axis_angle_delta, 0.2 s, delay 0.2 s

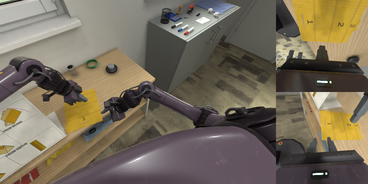R 400 50 72, 16 71 -69, 97 0 24, 36. L 520 126 106, 3 -29 -96, 100 0 3, 0. Base. Camera 121 -26 649, 51 -21 -83, -38 -93 0

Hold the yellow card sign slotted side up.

right position: 0.4 1.9 -1.8; rotation: -0.04 -1.00 0.01 6.2
left position: 1.4 -0.1 -5.8; rotation: -0.32 0.41 -0.85 0.1; gripper: 0.0
base: 0.0 0.0 0.0
